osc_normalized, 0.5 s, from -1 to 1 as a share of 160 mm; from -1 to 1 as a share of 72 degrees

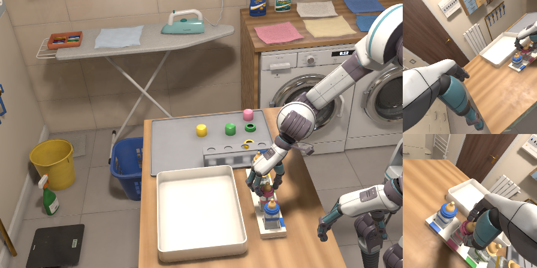R 591 -90 120, -1 2 -100, 100 -5 -1, 42, tips 20 26 153, 30 89 154, 5 88 154. L 598 353 352, 1 0 -100, -87 50 0, 119, tips 21 14 152, 30 -130 154, 6 -130 154. Base. Camera 1194 942 1268, -27 -75 -60, -92 38 -6

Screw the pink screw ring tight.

[-0.002, -0.004, 0.000, -0.003, 0.000, -0.192, 0.54, 0.007, 0.005, 0.005, 0.000, 0.000, 0.000, 0.000, 0.000, 0.000, 0.000, 0.000, 0.000, 0.000, 0.000, 0.000, -1.00, 0.000, 0.000, 0.000, 0.000, 0.000, 0.000, 0.000, 0.000, 0.000, 0.000, 0.000, 0.000]
